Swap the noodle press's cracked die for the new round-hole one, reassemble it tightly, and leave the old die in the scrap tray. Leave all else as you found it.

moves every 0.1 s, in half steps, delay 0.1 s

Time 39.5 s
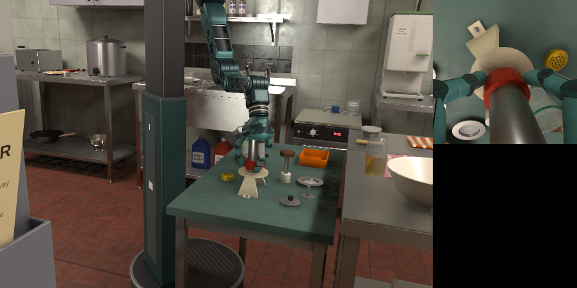C515 R533593549496599517480483596055t500465652i531518652m469518653e509528618

R500492500t500494500i504502500m495503500
R500478500m496502500
R499468502495508498500
R499466502485518494500
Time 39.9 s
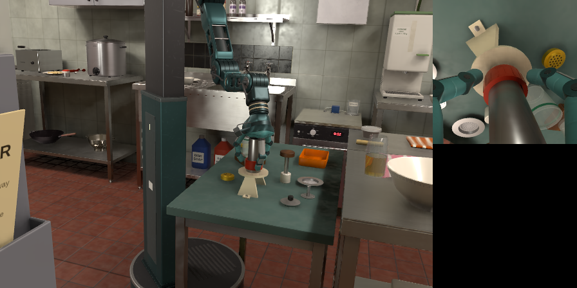C515 R533590549497599516480483596064t500460652i535520652m465520653e509528619

R498470505480522491500
R498472505479524493500
R498474504479526493500t500505500i496498500m504497500
R501476503476526494500
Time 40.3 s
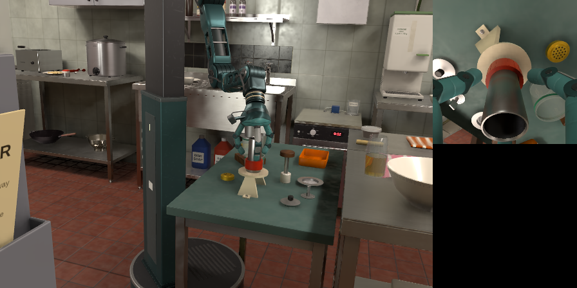C515 R533583550505600500498500600064t500460652i535520652m465520653e506534628

R501476503477524497500t500505500i496498500m505497500
R500474504479522497500t500505500i496498500m505497500
R498478504486516498500t500505500i496498500m505497500
R499490502494508499500t500505500i496498500m505497500
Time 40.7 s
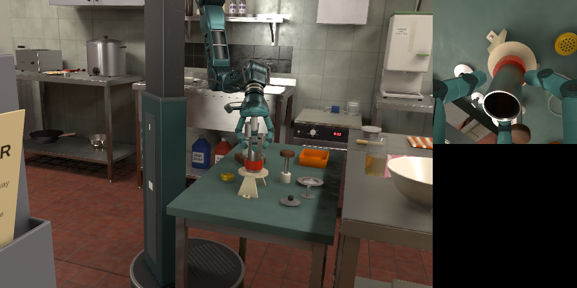C515 R533578550506599484514515598051t500467652i530517652m471517653e505537635

Rt500505500i496498500m505497500
Rt500505500i496498500m505497500
Rt500505500i496498500m505497500
Rt500505500i496498500m500500499
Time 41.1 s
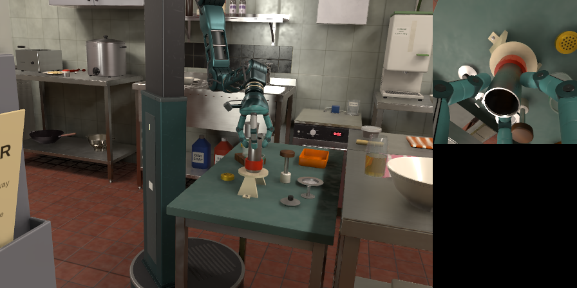C515 R533577550506598484515515598041t500472653i525515652m475514653e506537635

Rt500499500i496498500
Rt500507497i492496497m510494496
Rt500519491i478487488m526485487
R500498500500496500500t500526487i470483482m533481481
R500492500500488500500t500525488
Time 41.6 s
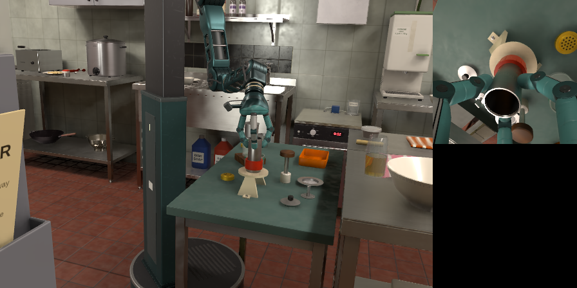C515 R533577550506599484514515598036t500475652i523513652m477514652e506537635

R498488499498482499500
R498488499498478499500t500525488i469483481m533481480
R498486499500478500500t500523489i471484483m531482482
R500484500500476500500t500526487i467482479m534480478
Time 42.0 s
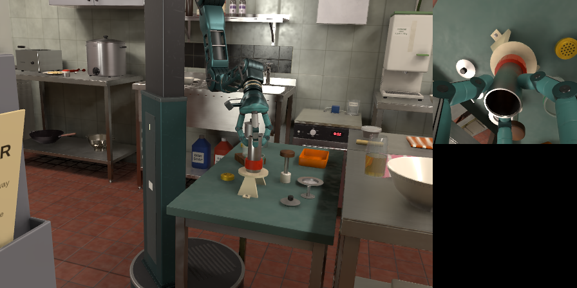C515 R533576550508598485501515599036t500475651i523513652m477513652e504537636

R500476500500482500500t500529484i464480475m538478474
R500462500t500532481i461478470m541476469
R493456497501500498500
R479462488501506498500t500532482
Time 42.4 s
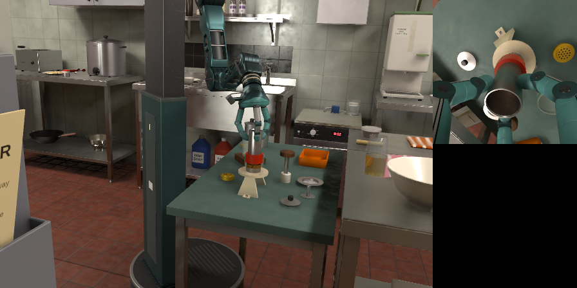C515 R533570550509599485491515598035t500476651i523513652m477513652e504537634

R456476476500516500500
R432490466500526500500
R418502457500532500500
R412512452499534502500
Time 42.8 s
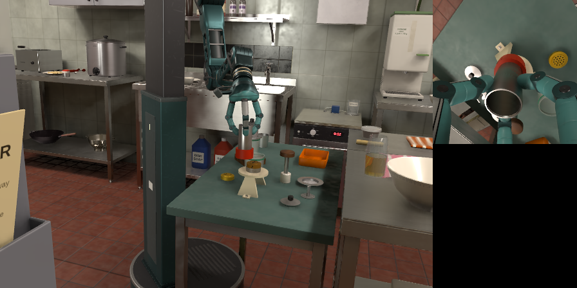C515 R520566543507599485508515599035t500476651i523513652m477513652e502535629

R417528455499534502500
R426546461500532500500
R441564470500526500500
R459574480497520501500
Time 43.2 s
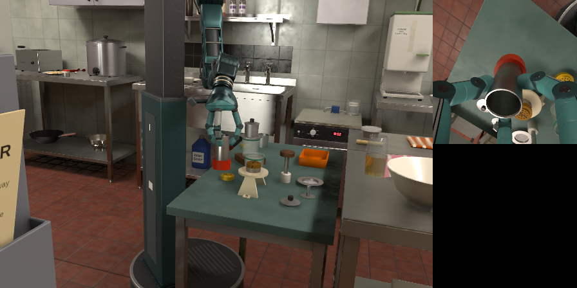C515 R505574535504599484528514595035t500476651i523513652m477513652e499534625

R476574490497514501500
R490560498499508502500
R498538499
R502516501
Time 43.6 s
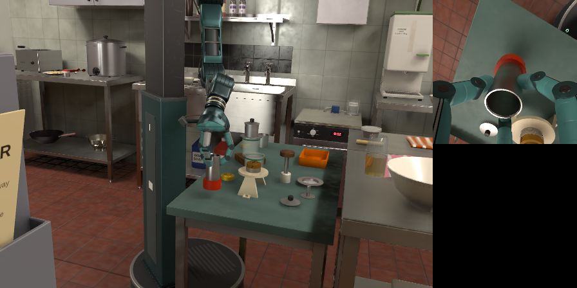C515 R501588532502599483537515592035t500476651i523513652m477513652e498533624

R502502501498500499500
hold
Ri461479470
R499500502i461479470
R498514499505500498500i461479470
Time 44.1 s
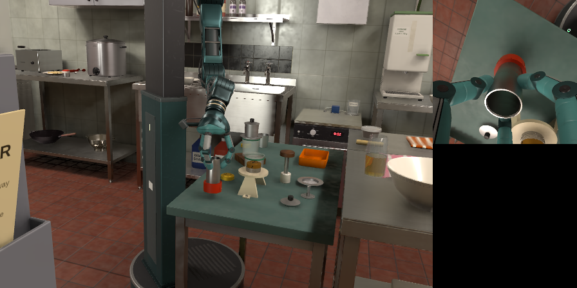C515 R501590532502598483537515592035t500476651i523513652m477513652e498533624

R498530495510500498500i461479470
R498536495i461479470
R499532497i460479470
R500526500i460479470
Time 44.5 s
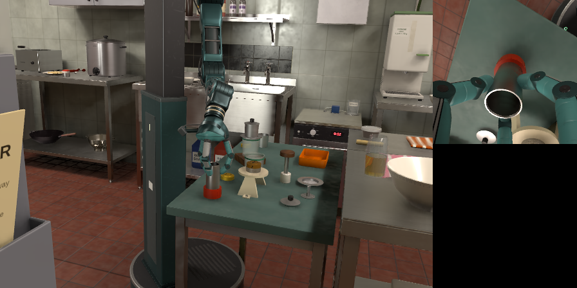C515 R500595532503599487537511592035t500476651i523513652m477513652e498531621

R501520503i460479470
R501512503i460479470
Ri460479470
R500500500t500531483i460479470
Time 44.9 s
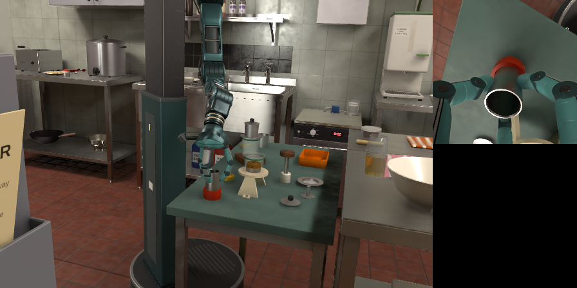C515 R500600532503599487537511592035t500476651i523513652m477513652e498531620

Ri460479470
Ri460479470
Ri460479470
R499500502500502500500t500517493i477488488m523487488
R500500500t500501500i499500500m501500500
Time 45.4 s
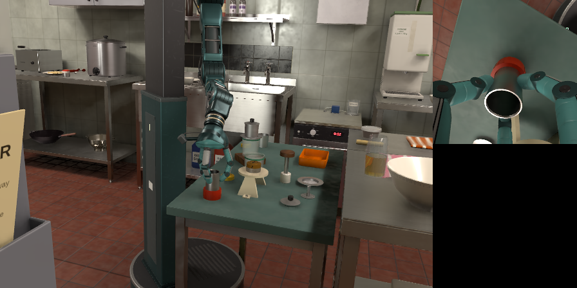C515 R500600532503599487537511592035t500476651i523513652m477513652e498531620

R500498500500502500500t500499500i501500500m499500500
R500500500500502500500t500499500i501501500m499500500
R502488501t500499499i501501499m499500499
R502468501500502500500t500498500i501501500m499501500
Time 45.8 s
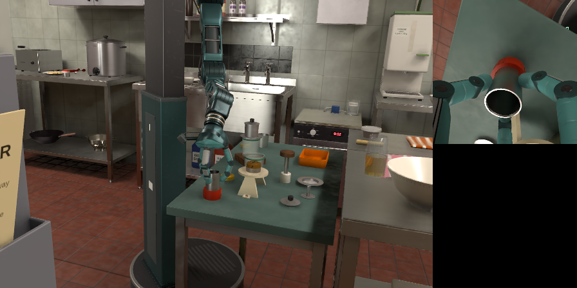C515 R500600532503599487538511592040t500473652i525514652m474515652e498531620

R501448503t500491500i507504500m493504500
R503438503t500489500i509505500
R517440512494498499500t500492500i507504500
R543454526483494499500i503502500
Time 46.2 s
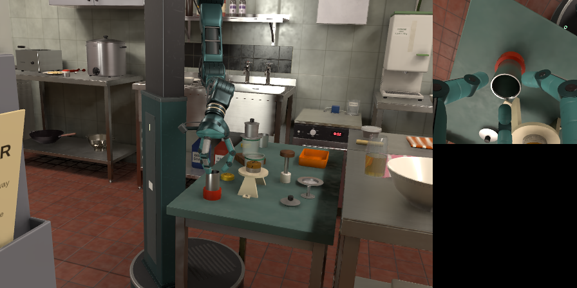C515 R501590532503599486539512591053t500465652i530517652m470517652e498532621

R565466542480490500500t500499501
R582474552489486500500
R587480551502482501500
R582488543513482501500
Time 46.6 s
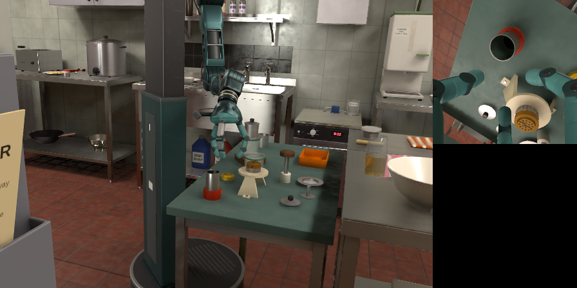C515 R513582539504597476533521592060t500462652i533519652m468519652e500537633

R569496533521486503500
R557502525530488507500
R544510519529490508500
R531520514521494507500
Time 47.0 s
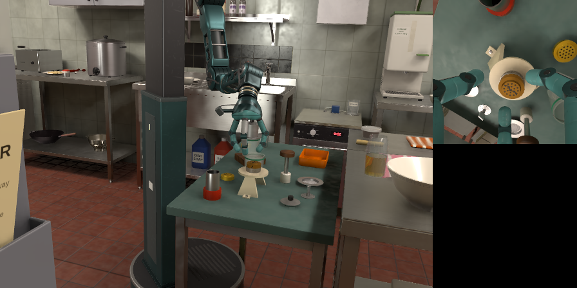C515 R530581548502600493521507598060t500462653i533519652m467519652e507534629

R517522510512496503500
R507512505
hold
hold
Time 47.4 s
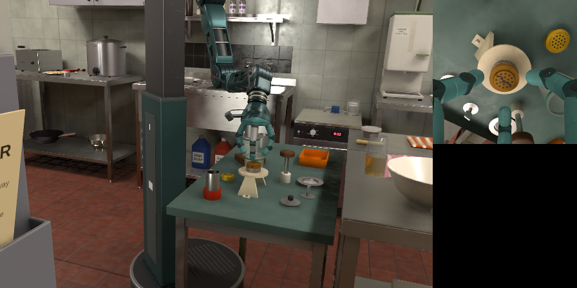C515 R533585550500600500518500598060t500462653i533519652m467519652e509533627

hold
R501520498
R503540499499500502500t500503500i498499500m502499500
R503544499t500506500i496498500m504498500
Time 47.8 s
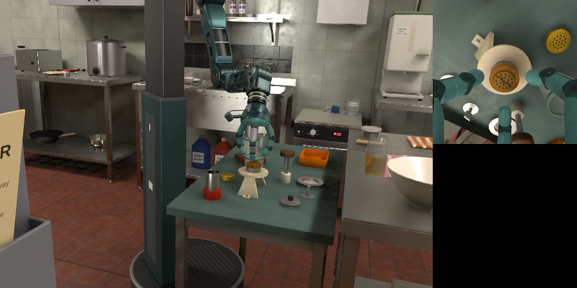C515 R533586550501600500518500598060t500462653i533519652m467519652e509533627

R502534501
R500518500t500506500i496498500m504498500
Rt500506500i496498500m504498500
R500500500t500505500m504498500
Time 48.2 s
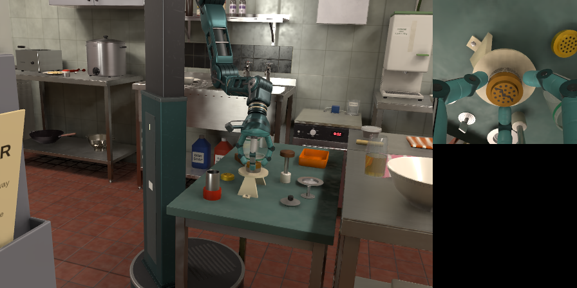C515 R533593550500600500518500598050t500468653i530517652m471517652e509533627

Rt500501500i497498501m504498500
Ri497498501m500500499
Ri499500500
Rt500510497i492495497m510494497
Rt500517494i483490492m520489492
R500496500t500522491i476486488m526485488
R500478500
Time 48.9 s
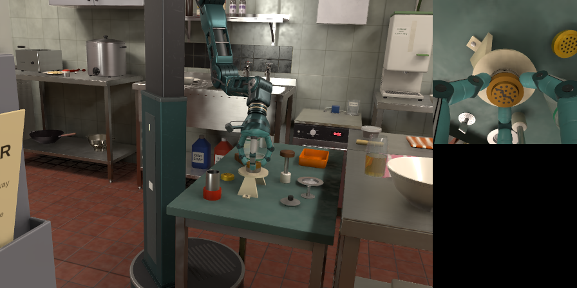C515 R533593550500600500518500598042t500472653i526515652m474515652e509533627

R503456503498500499500
R513442515493500497500
R526438531487498494500
R540448548480494491500
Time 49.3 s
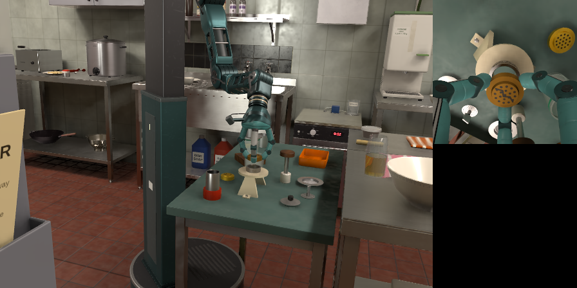C515 R534586551501600498518502598041t500472653i525514652m475515652e509534629

R552466565475492487500
R561484575472490483500
R566492577473490482500
R569502581481490483500
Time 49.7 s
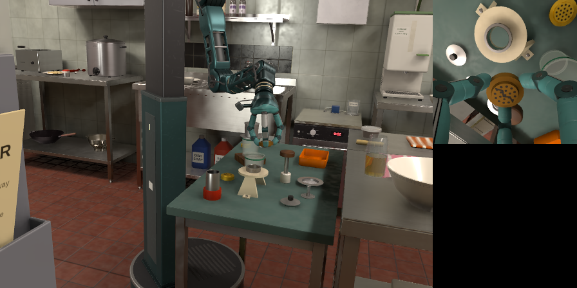C515 R547578565512597478513520597041t500472653i525514652m475515652e504541649

R572508580490488487500
R573512578498488490500
R573516578503488493500
R575520579506488496500
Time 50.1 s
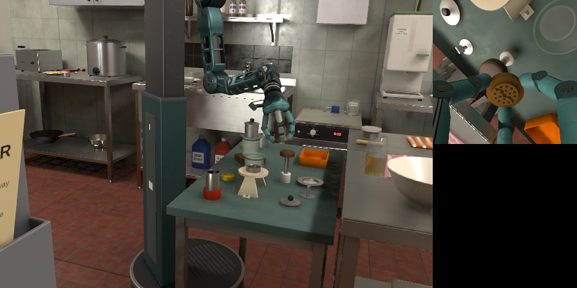C515 R561579580522594472508526596041t500472653i525514652m475515652e501542656

R575520579506488496500
R573520578506490496500
R573522578509488500500
R574522576514488508500
